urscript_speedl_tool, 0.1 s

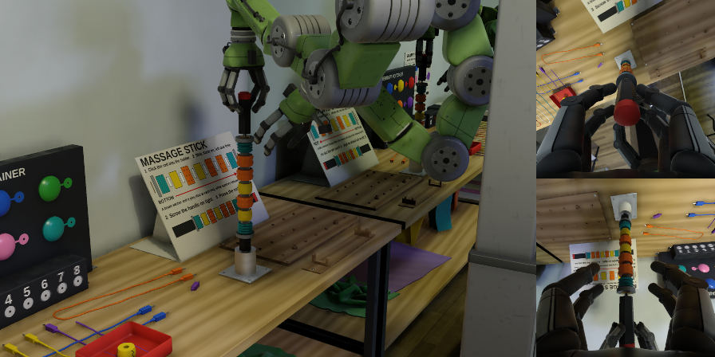R 19 335 1464, -48 79 39, -63 0 -78, 70, tips 18 -43 147, 18 43 147, -18 43 147, -18 -43 147. L -56 264 1523, 0 100 0, 86 0 50, 25, tips 18 21 146, 18 -20 146, -18 -20 146, -18 20 146. Base. Camera 1414, 0 28 96, 100 0 0

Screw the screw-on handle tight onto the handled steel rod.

speedl(in_tool([0.000, 0.000, 0.000, 0.00, 0.00, 0.00]), a=5) # right
rq_move(113) # right
set_thumb([0.000, 0.000, 0.000]) # right
set_index([0.000, 0.000, 0.000]) # right
set_middle([0.000, 0.000, 0.000]) # right
set_ring([0.000, 0.000, 0.000]) # right
speedl(in_tool([0.002, 0.006, 0.007, 0.07, 0.03, -1.98]), a=5) # left
rq_move(211) # left
set_thumb([0.000, -0.009, -0.008]) # left
set_index([0.000, 0.000, 0.000]) # left
set_middle([0.000, 0.000, 0.000]) # left
set_ring([0.000, 0.000, 0.000]) # left
set_base([0.000, 0.000, 0.00])
